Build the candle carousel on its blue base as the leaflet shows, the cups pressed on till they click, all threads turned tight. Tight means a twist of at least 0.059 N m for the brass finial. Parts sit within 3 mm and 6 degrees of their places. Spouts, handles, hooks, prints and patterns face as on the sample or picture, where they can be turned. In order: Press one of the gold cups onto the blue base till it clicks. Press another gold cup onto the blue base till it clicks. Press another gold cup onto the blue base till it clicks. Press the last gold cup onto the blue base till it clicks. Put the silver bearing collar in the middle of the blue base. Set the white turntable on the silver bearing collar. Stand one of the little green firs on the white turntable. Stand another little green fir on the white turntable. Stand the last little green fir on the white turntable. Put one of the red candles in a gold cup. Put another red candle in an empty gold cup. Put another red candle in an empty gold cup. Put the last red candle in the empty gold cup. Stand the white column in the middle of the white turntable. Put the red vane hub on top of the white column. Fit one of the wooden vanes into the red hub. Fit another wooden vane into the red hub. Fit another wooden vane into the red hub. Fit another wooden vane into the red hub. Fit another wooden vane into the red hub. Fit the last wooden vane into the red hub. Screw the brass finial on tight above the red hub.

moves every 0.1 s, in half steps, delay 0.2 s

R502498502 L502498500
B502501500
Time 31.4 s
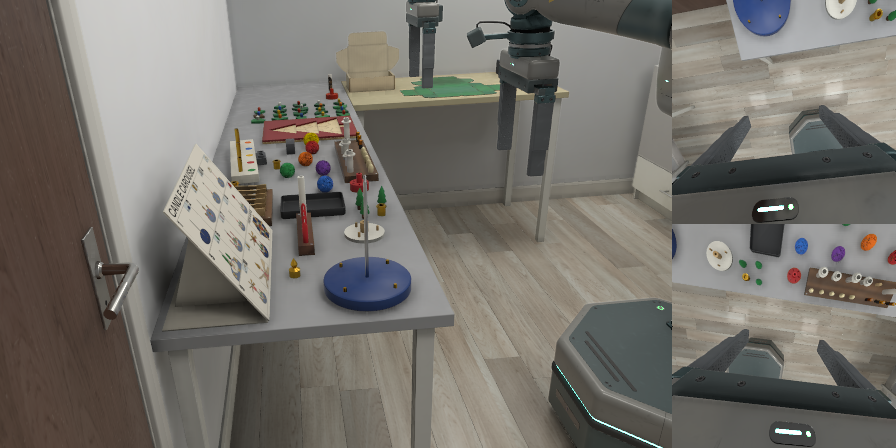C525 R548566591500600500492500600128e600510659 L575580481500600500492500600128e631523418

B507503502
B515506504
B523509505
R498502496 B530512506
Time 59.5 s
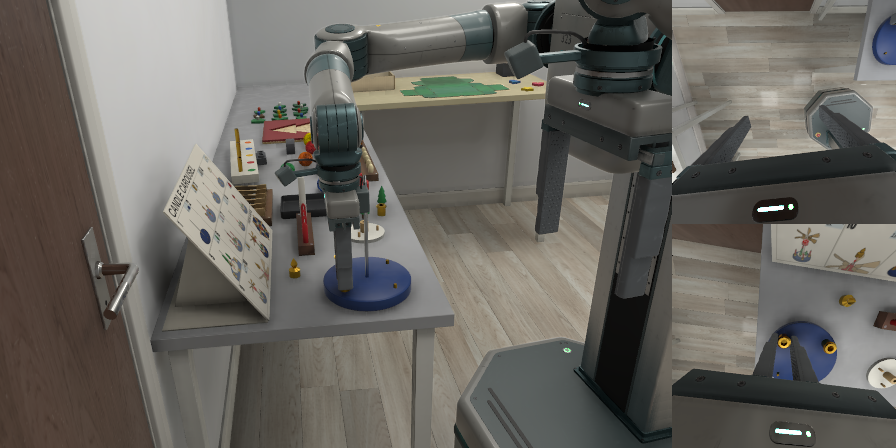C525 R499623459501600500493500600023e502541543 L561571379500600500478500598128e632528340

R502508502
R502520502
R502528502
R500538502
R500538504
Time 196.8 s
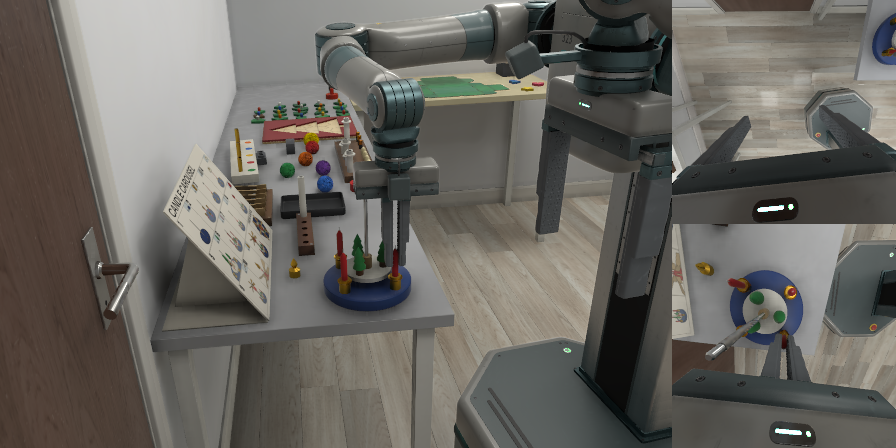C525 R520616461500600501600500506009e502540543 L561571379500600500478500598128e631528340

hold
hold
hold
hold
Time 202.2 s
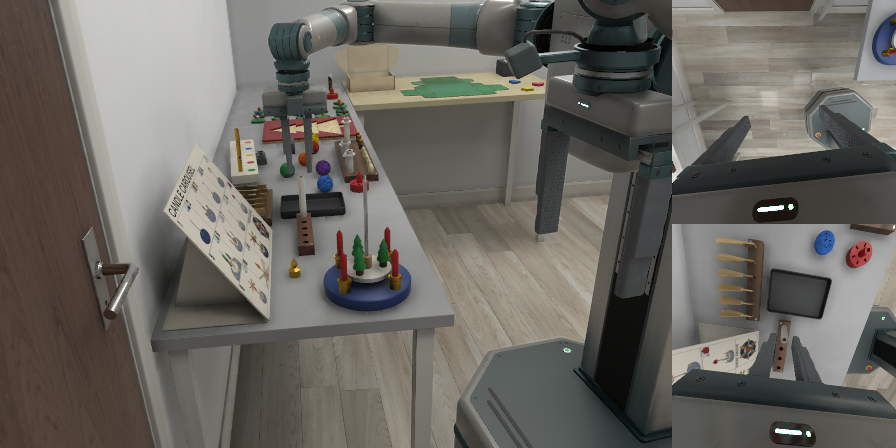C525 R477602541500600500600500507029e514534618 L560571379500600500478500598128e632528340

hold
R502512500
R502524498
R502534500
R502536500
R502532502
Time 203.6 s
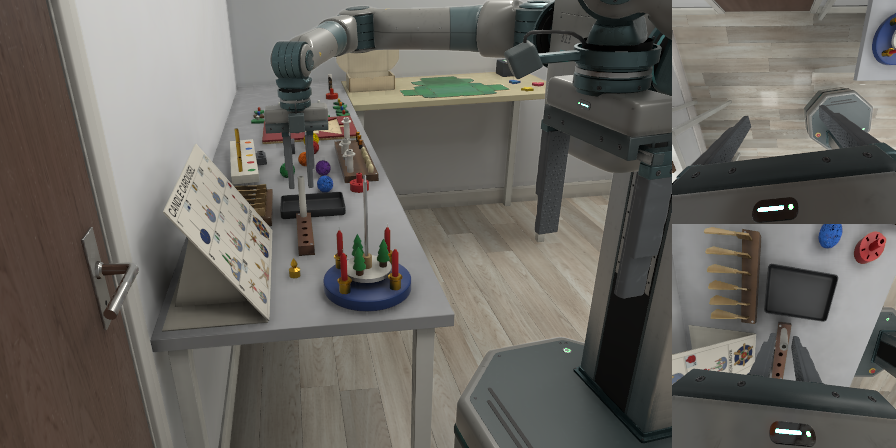C525 R477610541500600500600500507024e514538617 L560571379500600500478500598128e632528340

R502498502500500500493
hold
hold
hold
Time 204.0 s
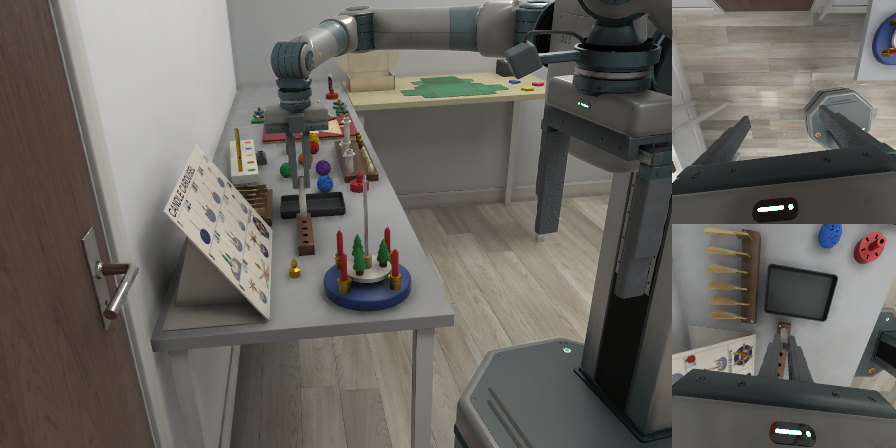C525 R477610541500600500600500507013e514538617 L560571379500600500478500598128e632528340

R500484502500500500494
R500470502
R500456502e500476500
R502448502e500470498 Le498496500
R502442502
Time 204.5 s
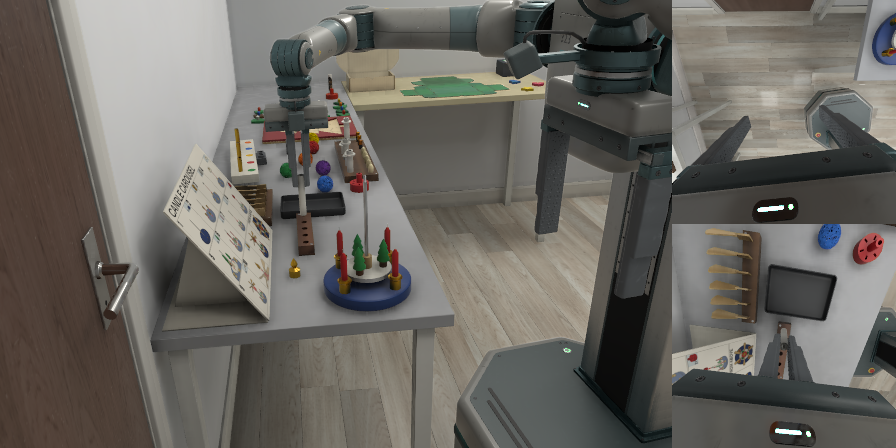C525 R477608541500600500600500507013e514537617 L560571379500600500478500598128e632528340

R504438498
R511432479
R522428455
R533422434
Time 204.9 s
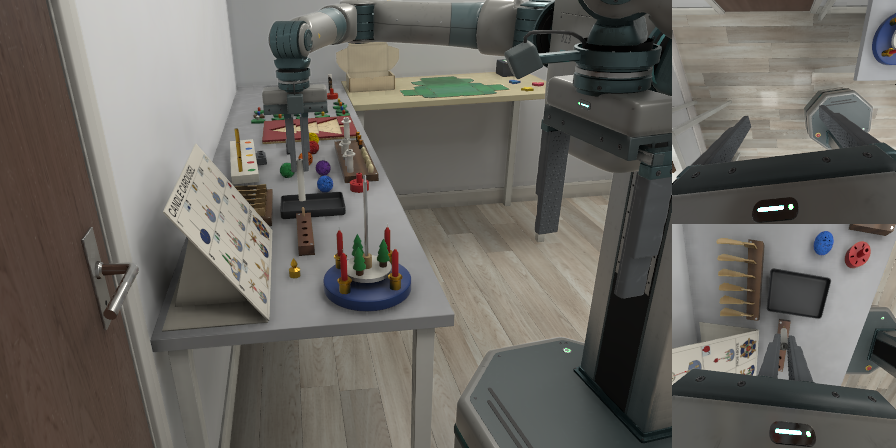C525 R477599541500600500600500507013e514532617 L561571379500600500478500598128e632528340

R538414422
R542412414
R544414410e476446425
R545420408e478446419
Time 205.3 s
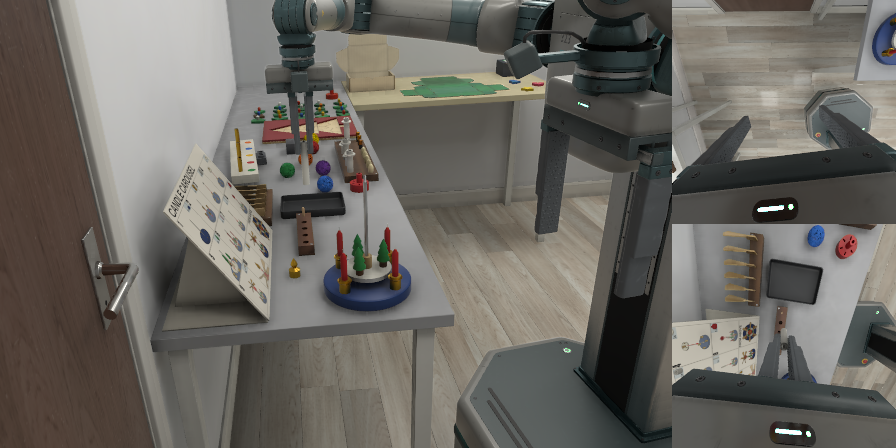C525 R481587531500600501600500507013e511525611 L560571379500600500478500598128e632528340

R547424404e480450413
R549428401e484450411
R549430399
R549430399498502500500
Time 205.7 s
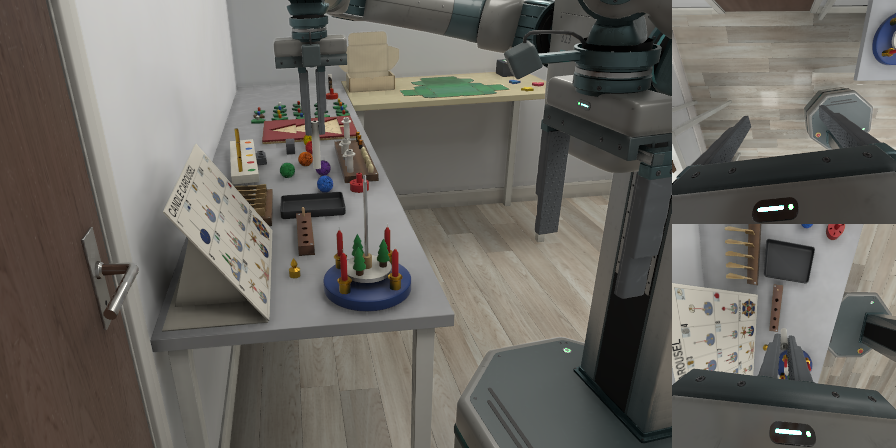C525 R488573515500600501600500507013e507516597 L560571379500600500478500598128e632528340

R549432399
R551442395
R553458393
R551478393
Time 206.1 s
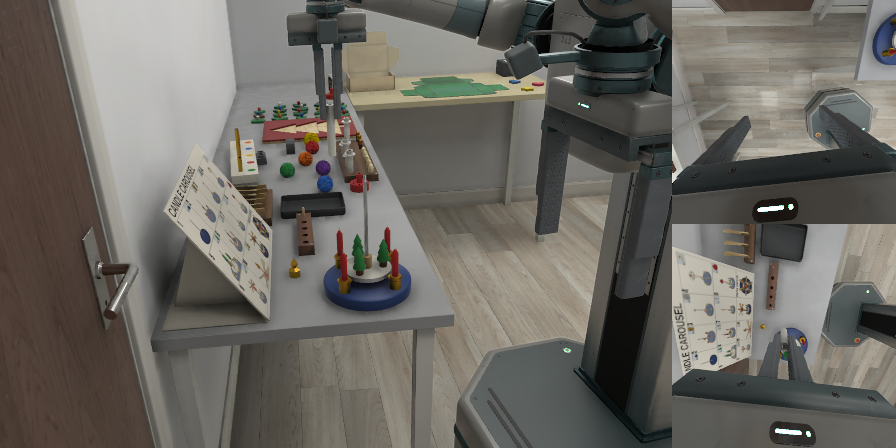C525 R496561498500600500600500506013e505507581 L561571379500600500478500598128e632528340

R549496397
R540508418
R529512442
R516512469
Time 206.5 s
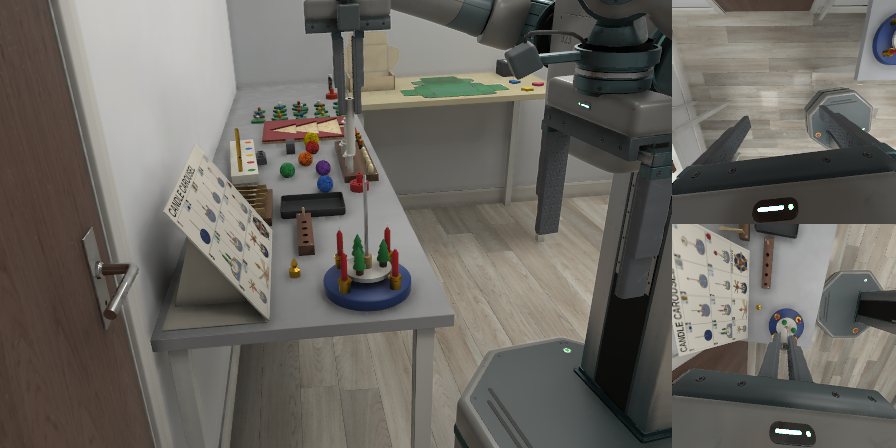C525 R504556479500600501600500506013e505503563 L561571379500600500478500598128e632528340

R509512486
R504510496
R502508500
R502504502
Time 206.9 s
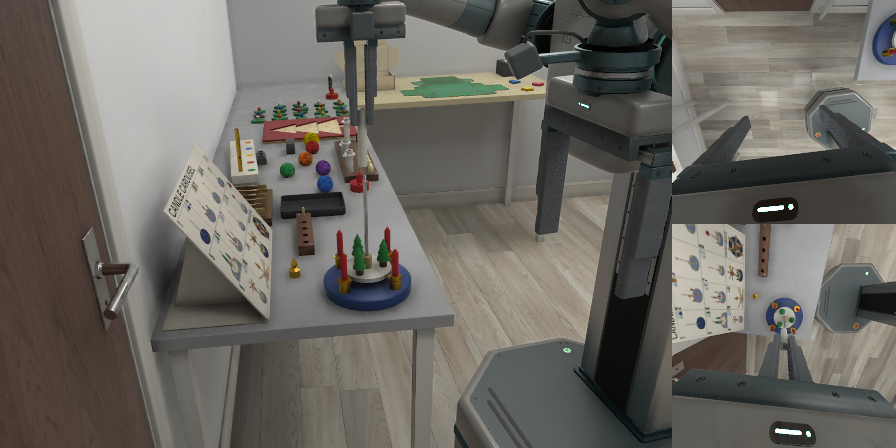C525 R508558471500600500600500506013e505503555 L560571379500600500478500598128e632528340

hold
hold
hold
R504502504
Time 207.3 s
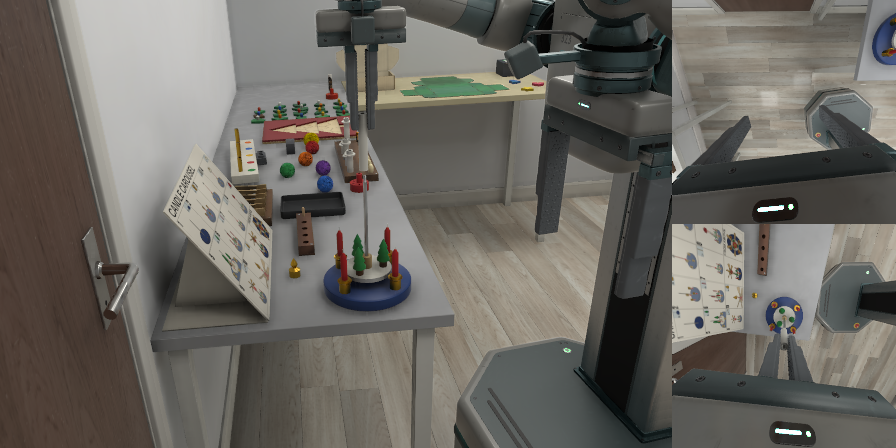C525 R508559471500600500600500506013e505504555 L560571379500600500478500598128e632528340

R506506504502498502500
R506510502
R504512502
R502514502500500500500
R502514502
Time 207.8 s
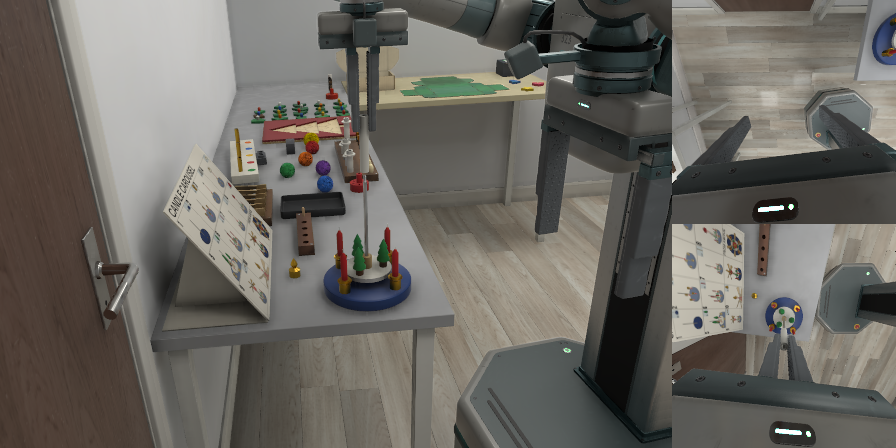C525 R509560471499600501600501507013e505504554 L561571379500600500478500598128e632528340

hold
hold
hold
hold
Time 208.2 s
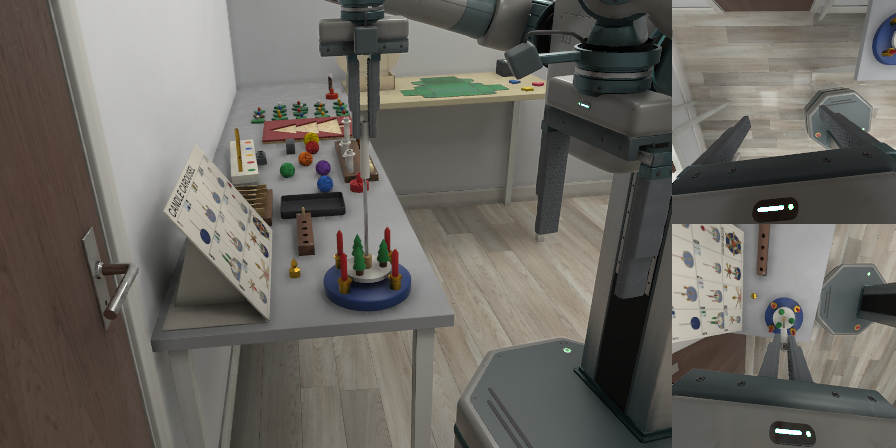C525 R509563471499600501600501507013e505506554 L560571379500600500478500598128e632528340

R500500504
R500502504
R500506502
R502510502
R502512502
R502510502
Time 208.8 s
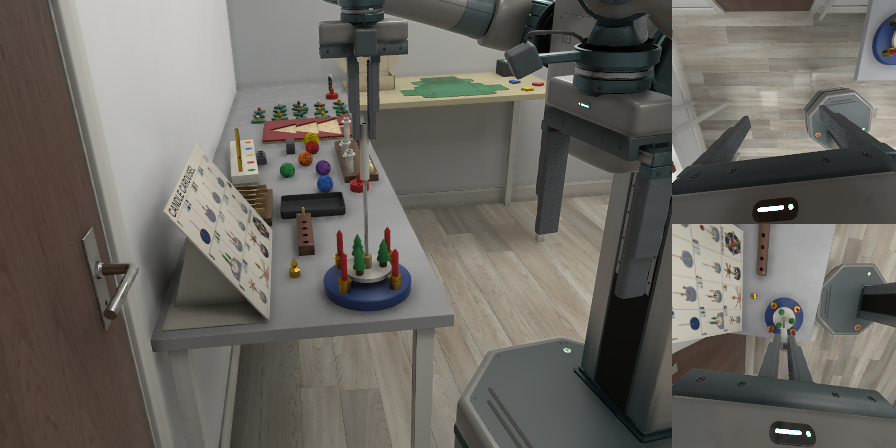C525 R509564471499600501600500507013e505506555 L560571379500600500478500598128e632528340

hold
hold
R502500504
hold
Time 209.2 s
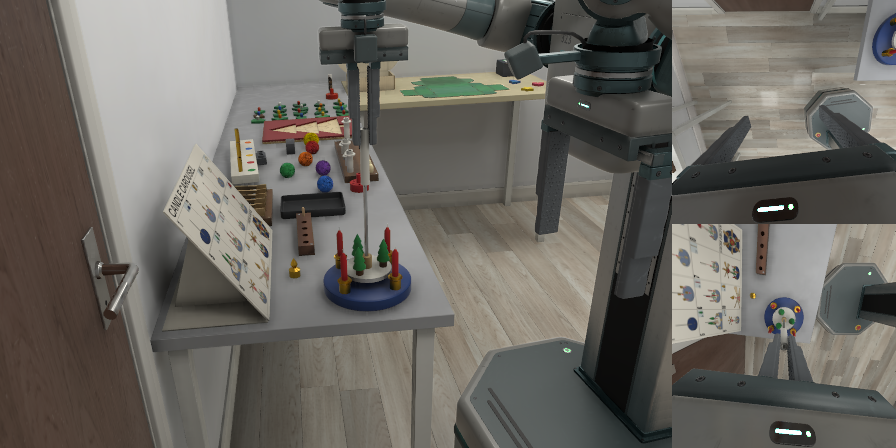C525 R509566471500600501600500507013e504507555 L560571379500600500478500598128e632528340

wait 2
R500522502e498508498
R500550502
R500582502
R502600502
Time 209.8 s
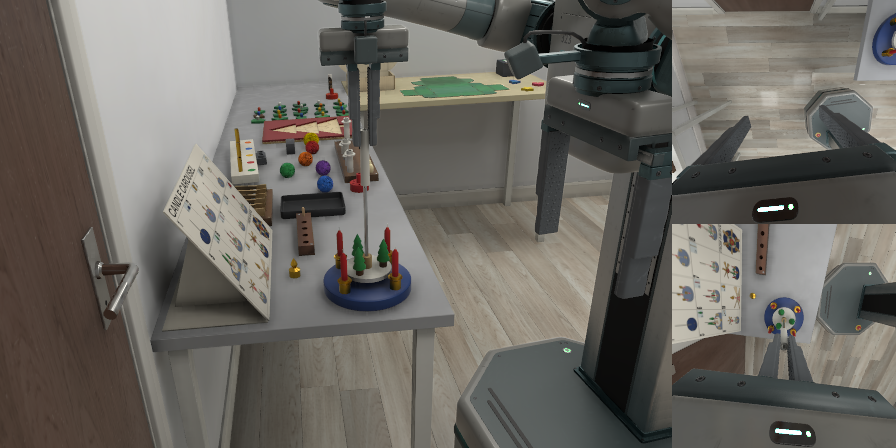C525 R509567471499600501600500507013e504508555 L561571379500600500478500598128e632528340

R502610504
R502610502
R502594502
R502574502
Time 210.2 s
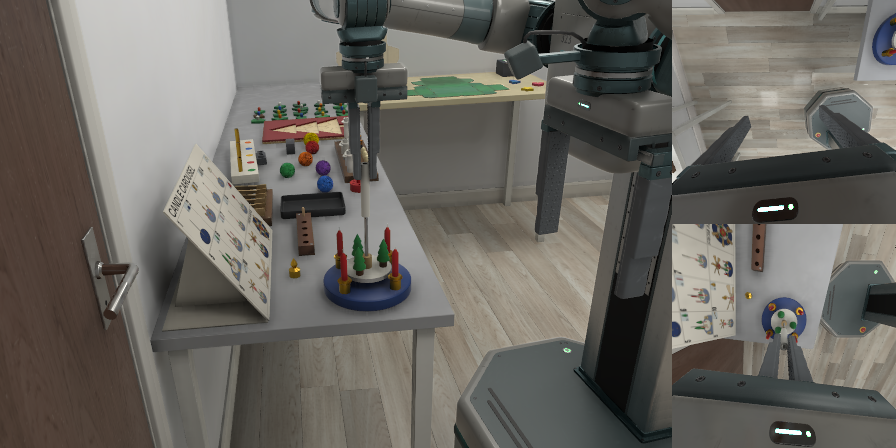C525 R509582471500600501600500507013e502516555 L560571379500600500478500598128e632528340

R502552502
R502536502
R502520502
hold
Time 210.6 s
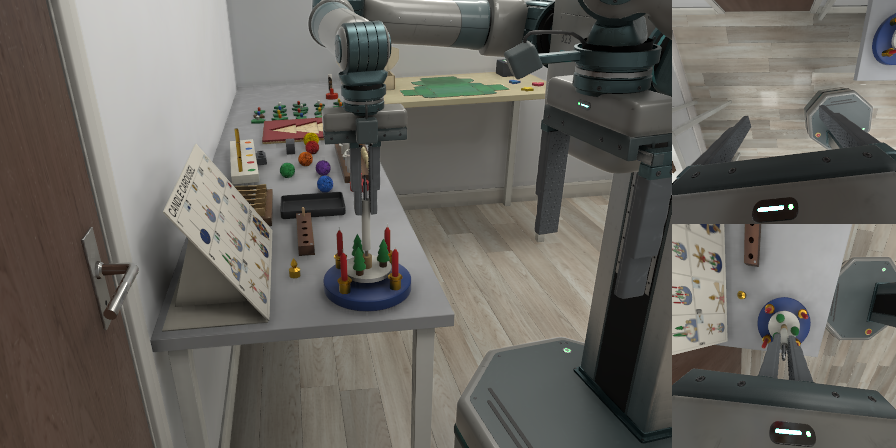C525 R509597471500600501600500507013e501525555 L560571379500600500478500598128e632528340

hold
R502500504500500500513
hold
R500498504
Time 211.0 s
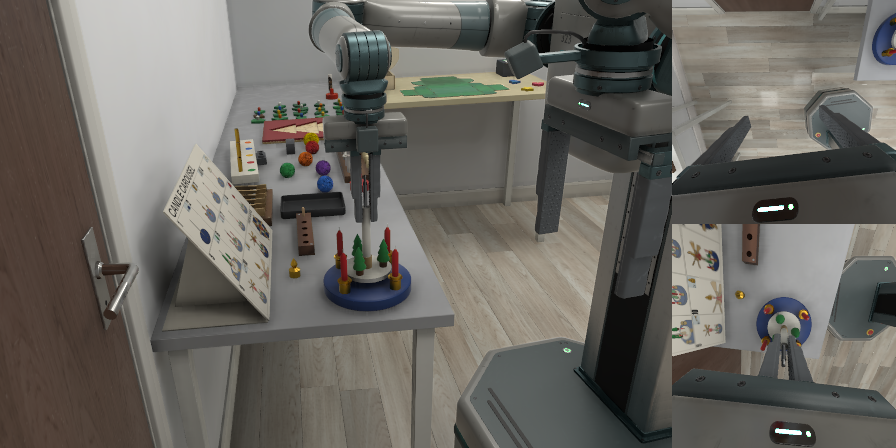C525 R509599471499600501600500507013e501526555 L561571379500600500478500598128e632528340

hold
hold
hold
hold
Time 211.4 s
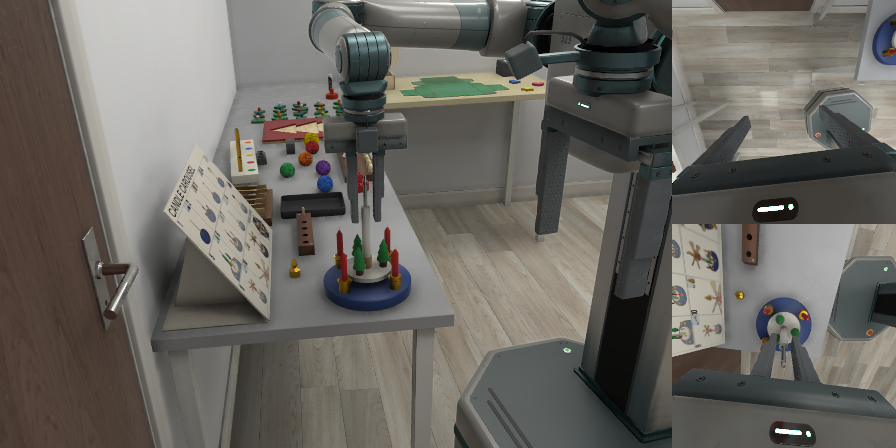C525 R509599471500600501600500507026e501527555 L560571379500600500478500598128e632528340

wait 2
R501494514
R499492526
R498488538
R498486548
R499488566
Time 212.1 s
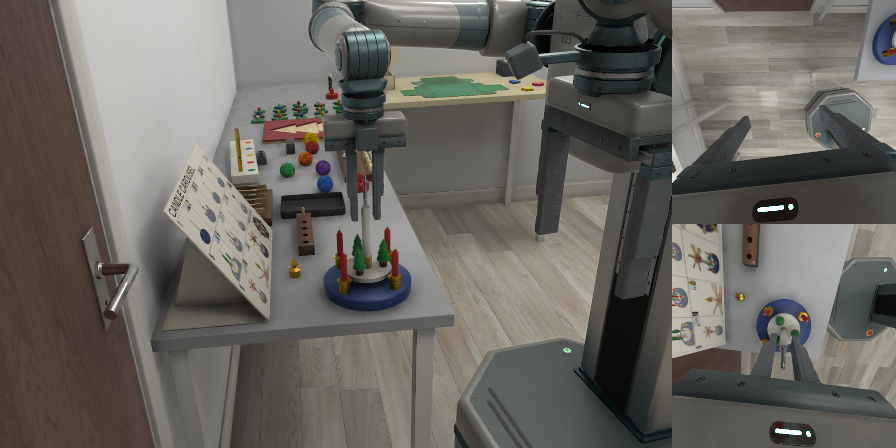C525 R508599472500600501600500507026e501526557 L560571379500600500478500598128e632528340

R502492586500502500500
R501496608e505494602
R502500624500504500500
R503504632500504500500
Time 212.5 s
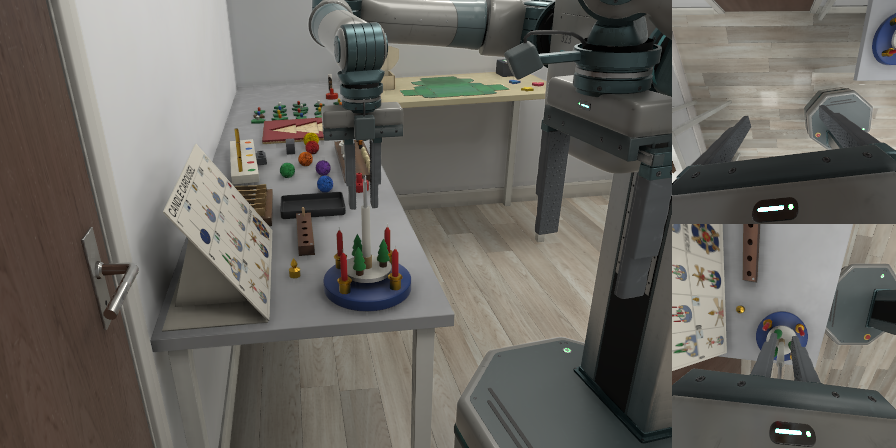C525 R508597482499600501600501507026e500525567 L560571379500600500478500598128e632528340

R505508634500504500503
R503512632500504498500
R503518632502504498500
R503522632502504498500e544518622
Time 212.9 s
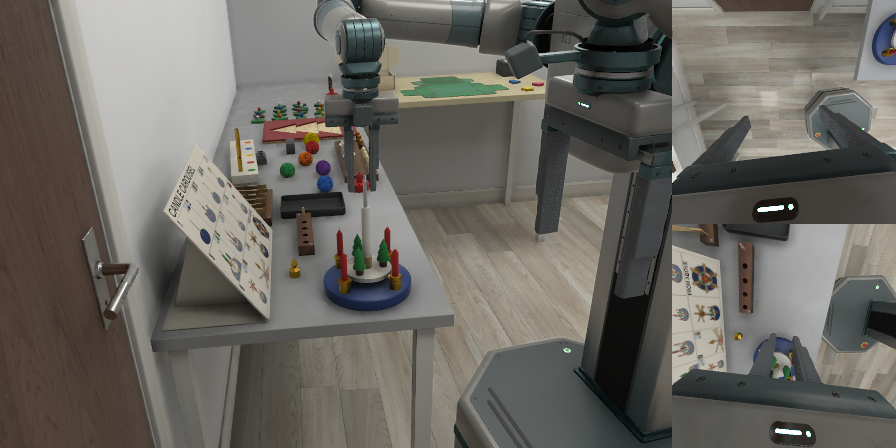C525 R508598504499600500600501505029e503525589 L561571379500600500478500598128e632528340

R503526632502504500500e552516622
R502526630500504500500e562516625
R504528630500504500500e568522619
R502526630e576518616
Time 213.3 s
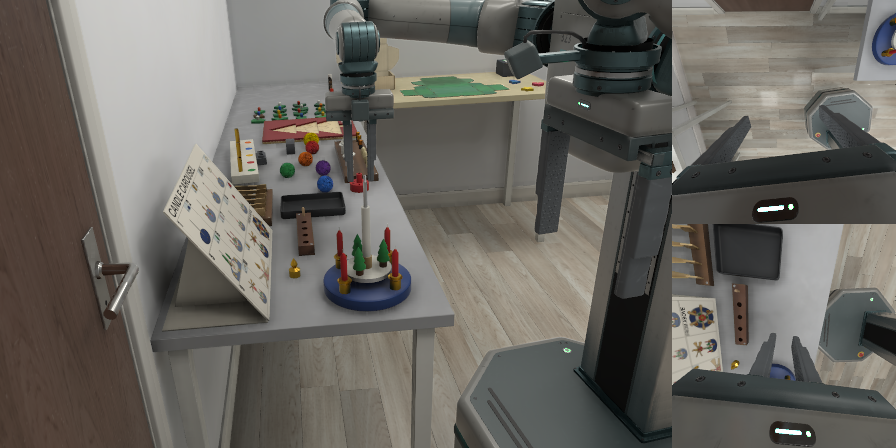C525 R509601526499600500600501502029e511528611 L560571379500600500478500598128e632528340

R502526630500504500500
R502528630
R502528630502504500500
R502530630502504500500
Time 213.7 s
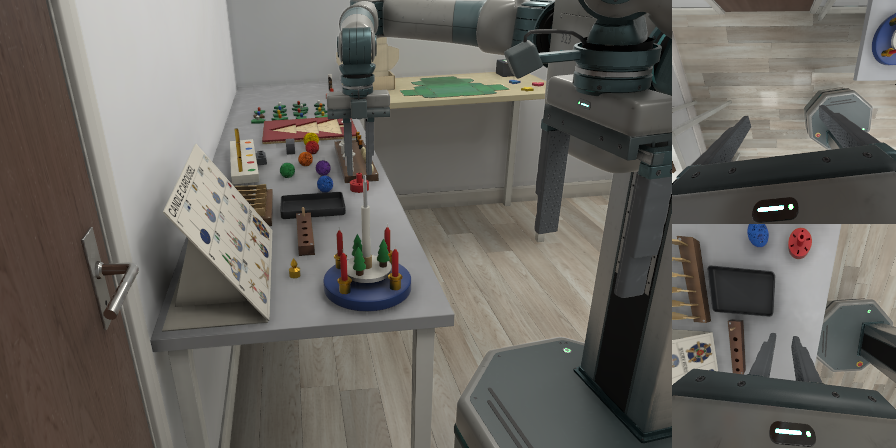C525 R509606548499600500600501500029e524532632 L561571379500600500478500598128e632528340

R502530630502504500500
R502530628500504500500
R502530622500504500500e595508567
R503528606
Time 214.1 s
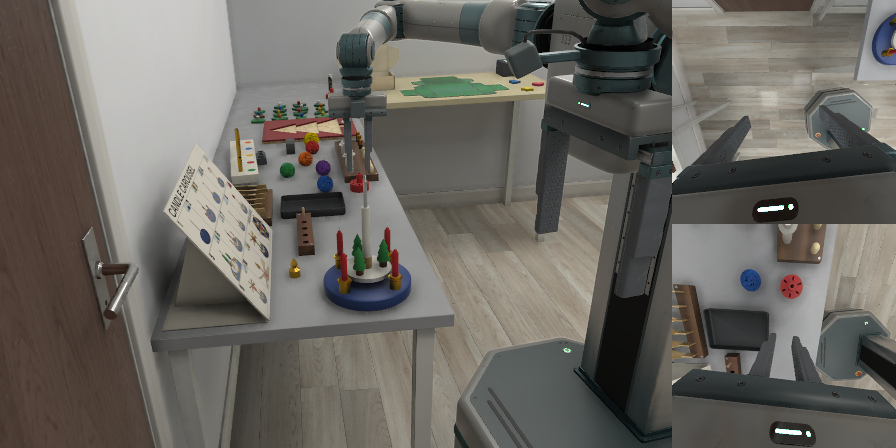C525 R509612570500600500600500498029e541536649 L560571379500600500478500598128e632528340

R502526584
R503524556502502500500
R501524530
R501516512
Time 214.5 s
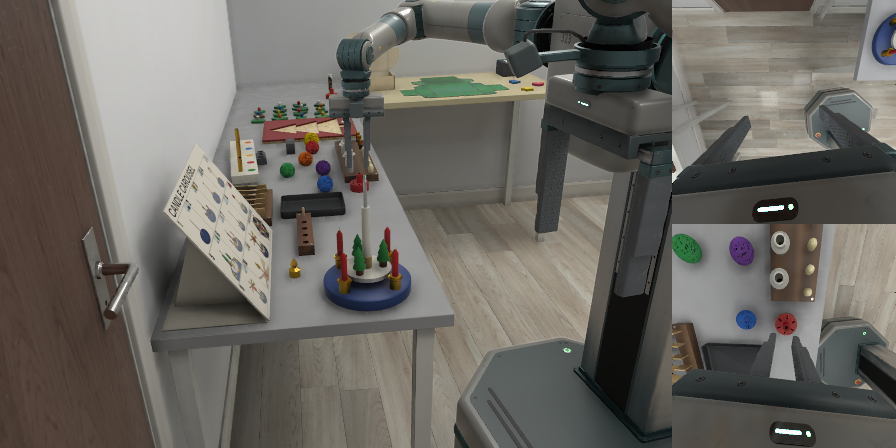C525 R509617589500600499600500496029e557537659 L561571380500600500478500598128e632528340

hold
hold
hold
hold
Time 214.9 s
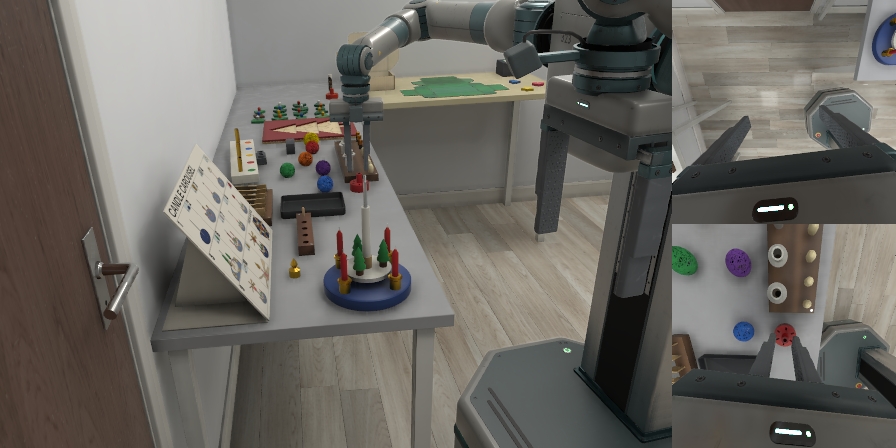C525 R509620593500600500600500496029e559538660 L560571379500600500478500598128e632528340

hold
hold
R502500498
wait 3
R504516498
R504532496
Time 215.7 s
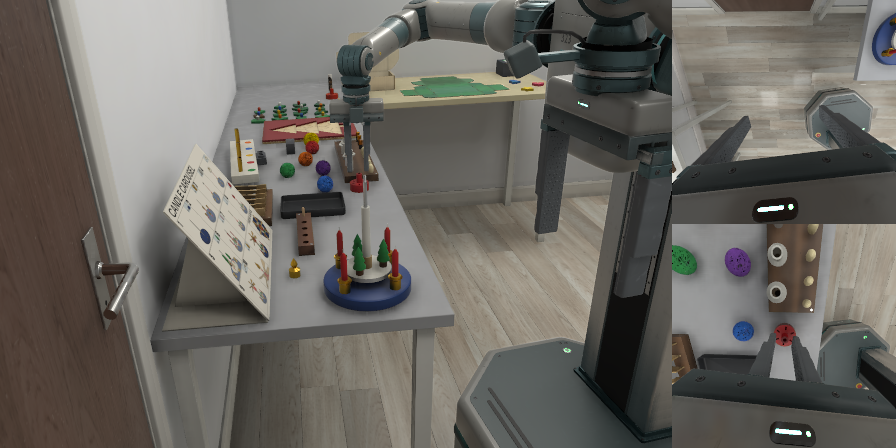C525 R510620592500600500600500495029e559538660 L560571379500600500478500598128e632528340

R504540496
R502534498
R504522500
hold
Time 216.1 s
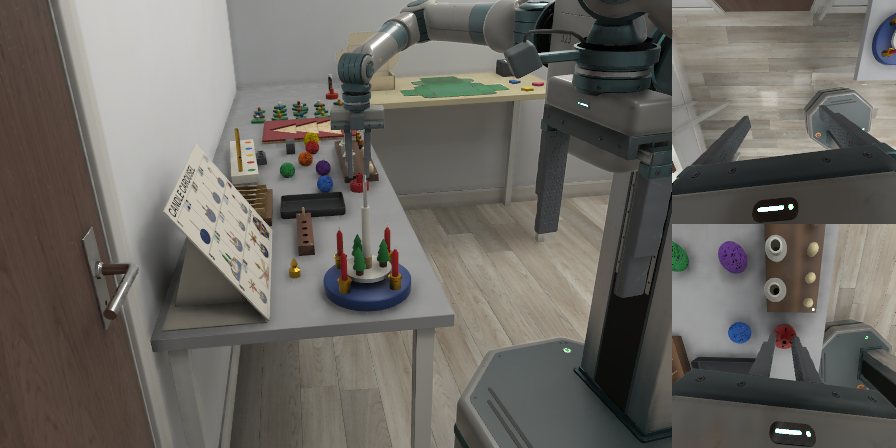C525 R510625592500600500600500495029e558539659 L560571379500600500478500598128e632528340

R502502500
R502500500498500500492
hold
R502498500500500500492
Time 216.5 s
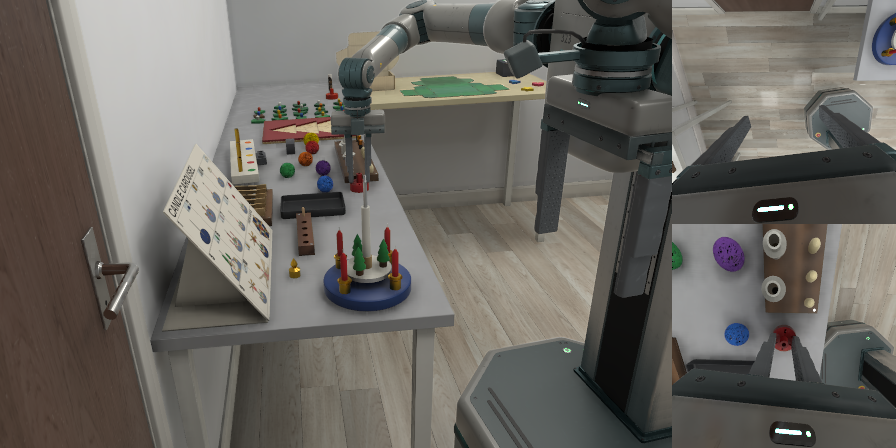C525 R510627592500600500600500495028e557540659 L560571379500600500478500598128e632528340

hold
R500498500500500502494
hold
R502498502500500500494
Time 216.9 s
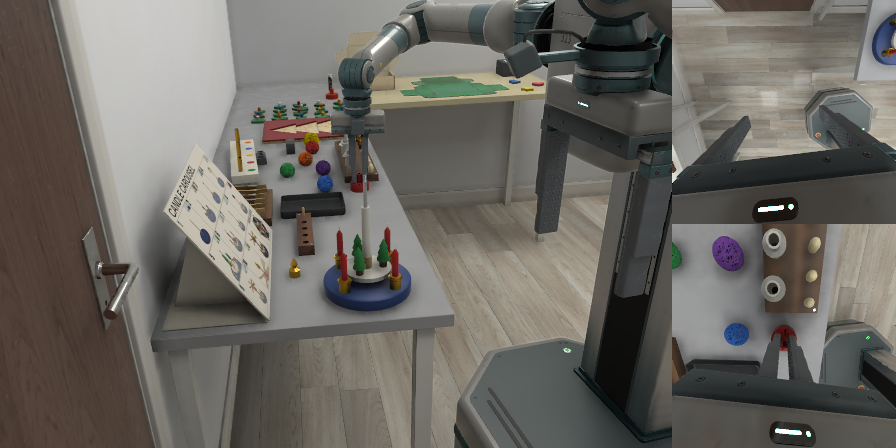C525 R510628592500600500600500495014e558540659 L560571379500600500478500598128e632528340

hold
hold
hold
R502476492
R503452482
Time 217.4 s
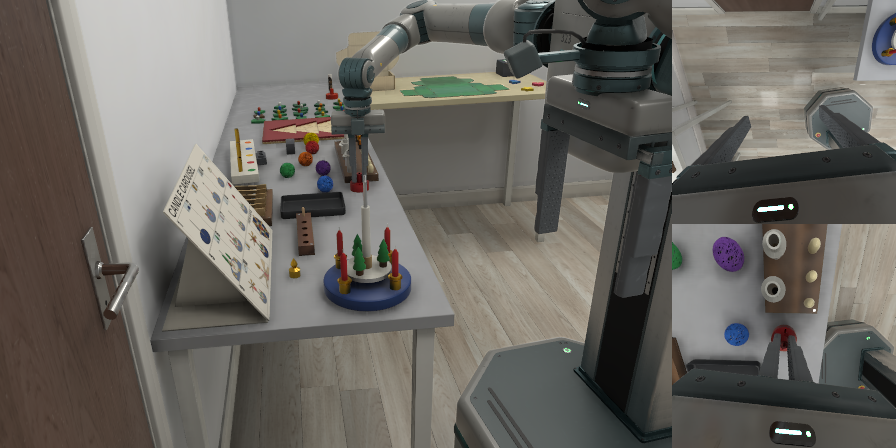C525 R510627592500600500600500495013e558540659 L560571379500600500478500598128e632528340

R504424458
R505406438500498500500
R506398418500496500500e438468463 Le498500500
R505400408500496500500e426462452
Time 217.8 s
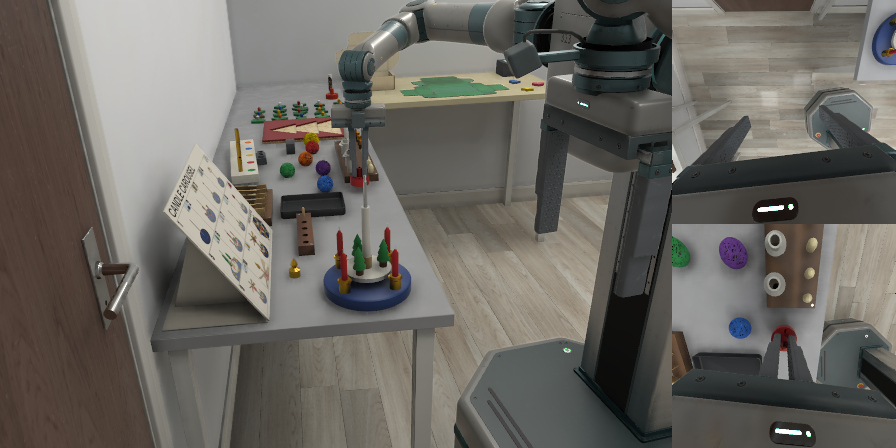C525 R510621589500600500600500495013e557539659 L560571380500600500478500598128e632528340

R505408398500496500500e413456436
R503418390
R502426382500496500500
R502432378
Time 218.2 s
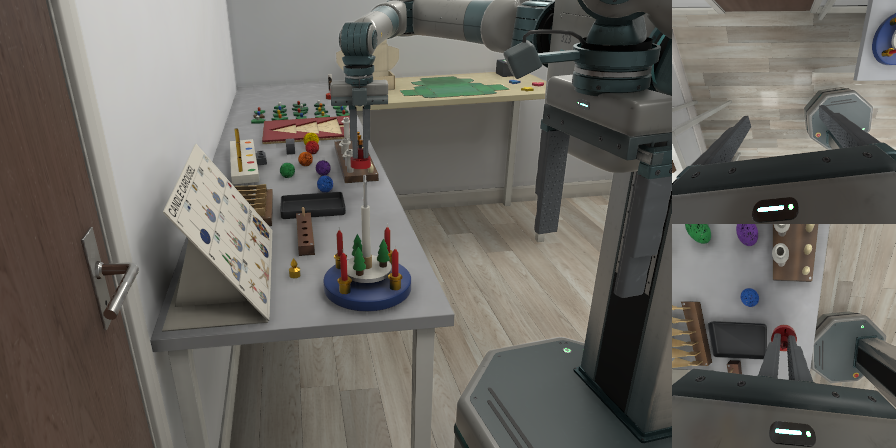C525 R511604574499600500600501497013e545533652 L560571379500600500478500598128e632528340

R500434376498496500500
R500436376e414454390
R498436376498496500500e422448386
R500436376
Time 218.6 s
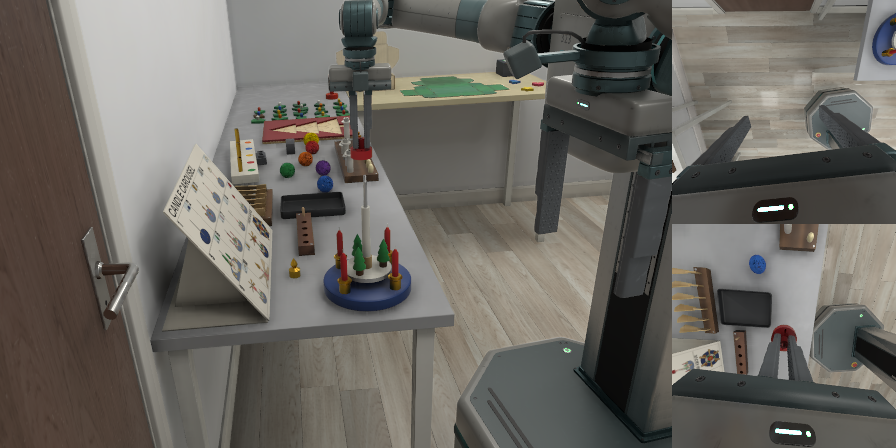C525 R511592553499600501600501499013e528526636 L560571379500600500478500598128e632528340

R498434376498496500500
R500436376
R500436376500496500500
R500438376500496500500e462452372
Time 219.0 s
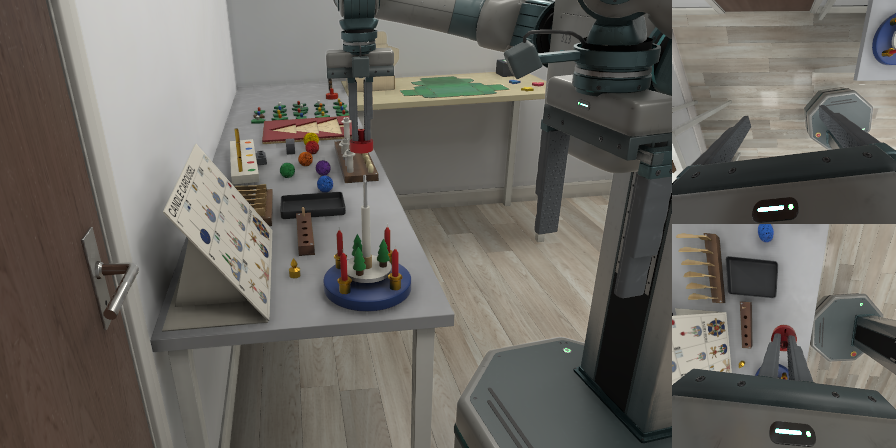C525 R510582532500600500600500501013e515517616 L560571379500600500478500598128e632528340

R500444374e469452369
R500454370498496500500
R499470366
R499482366498496502500
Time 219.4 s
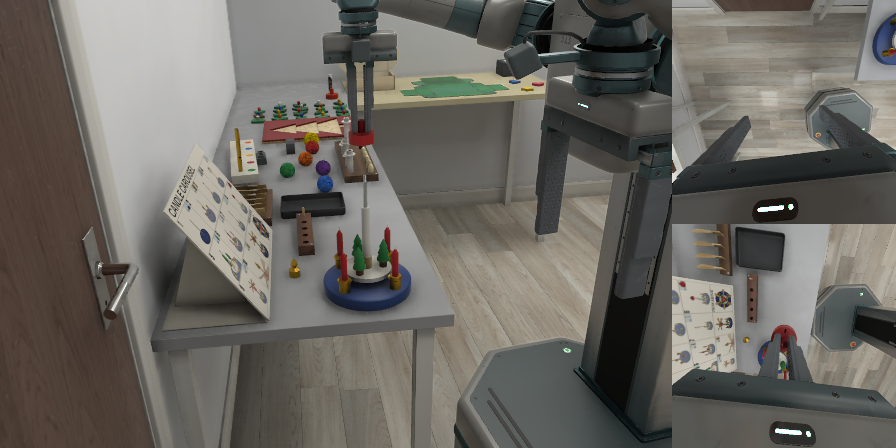C525 R509571510500600501600500503013e508509594 L560571379500600500478500598128e632528340

R499494368
R502502374498496502500
R501508396
R500512424
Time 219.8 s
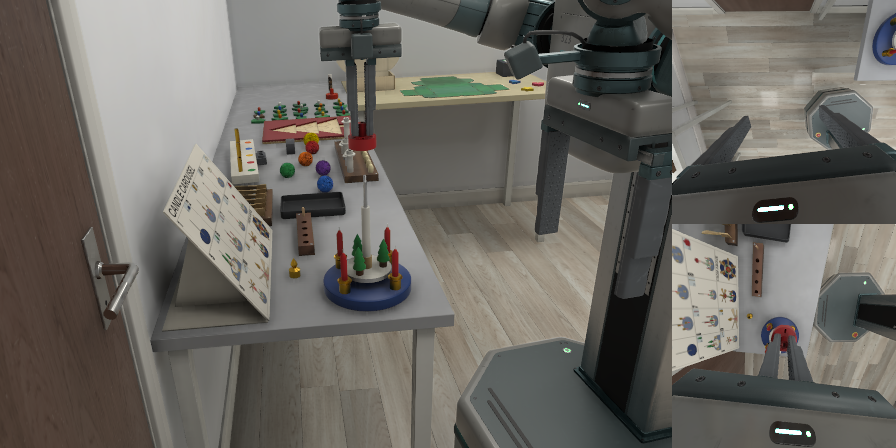C525 R509567487500600501600500505013e505505571 L560571379500600500478500598128e632528340

R500512458
R501512482
R502510494
R502508500
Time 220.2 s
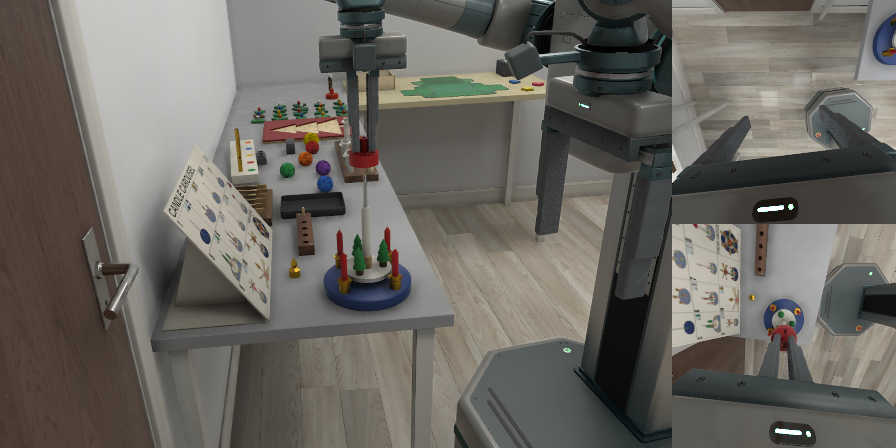C525 R508569472500600501600500507013e504506556 L561571379500600500478500598128e632528340

R502506500
hold
hold
hold
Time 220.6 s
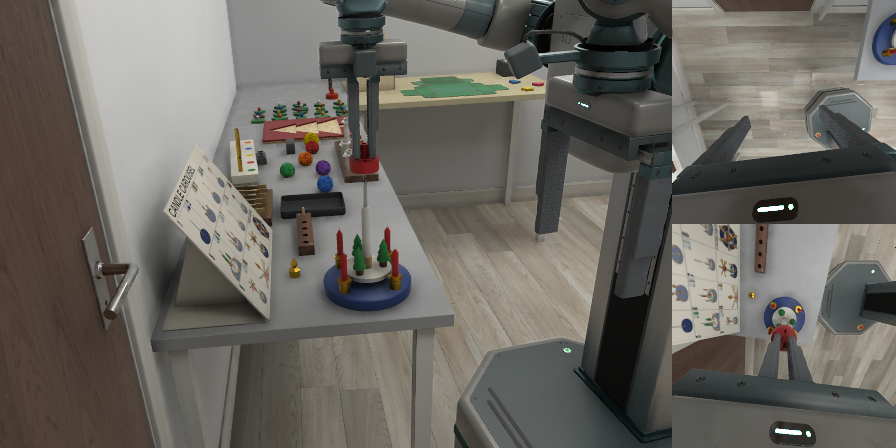C525 R508571470500600500600500507013e504507555 L560571379500600500478500598128e632528340

hold
hold
R500498504
R500498506
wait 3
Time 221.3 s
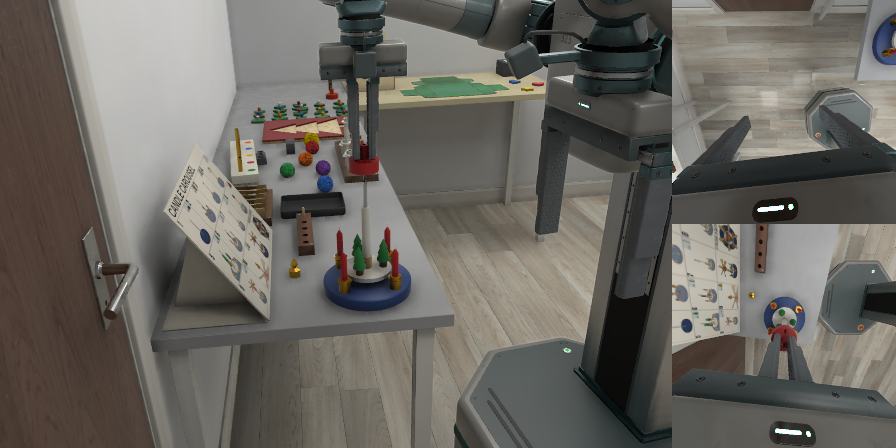C525 R508571471499600500600501507013e504507556 L561571379500600500478500598128e632528340

hold
R504502502
R504504500500498500500
R504508500
R502512502
R502514502
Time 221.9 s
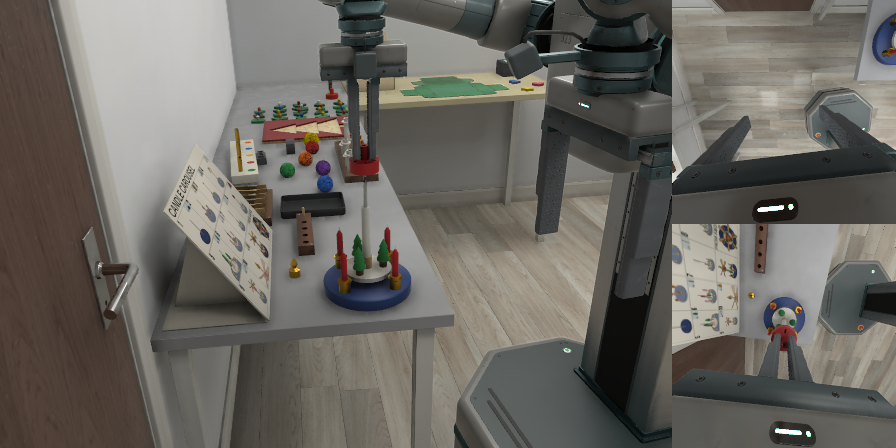C525 R509572471500600500600500507013e504508556 L561571379500600500478500598128e632528340

R502512504
R502508502
hold
hold
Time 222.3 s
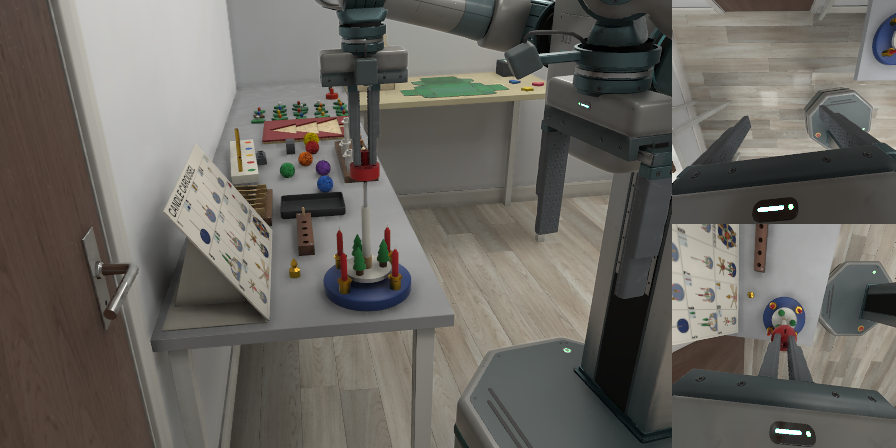C525 R509574471500600500600500508013e504509555 L560571379500600500478500598128e632528340

hold
R502500502
R502502502
R500506502e500500498
R500508502
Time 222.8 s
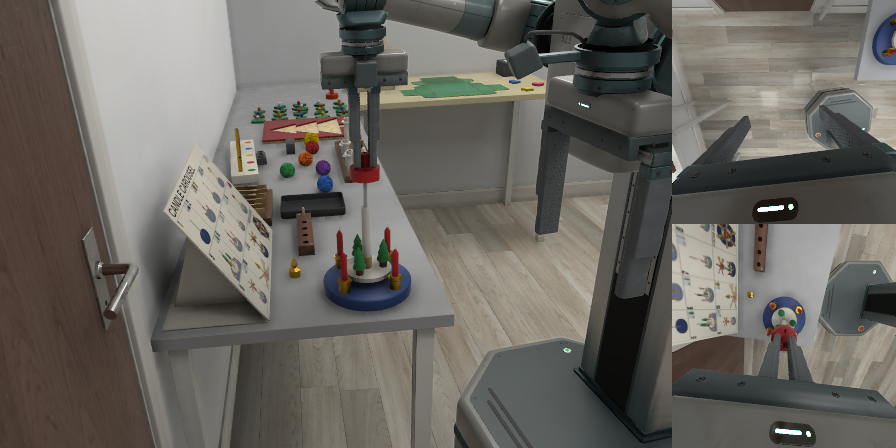C525 R509575470500600500600500508013e504509555 L561571379500600500478500598128e632528340

R502510502
R502510504
hold
hold
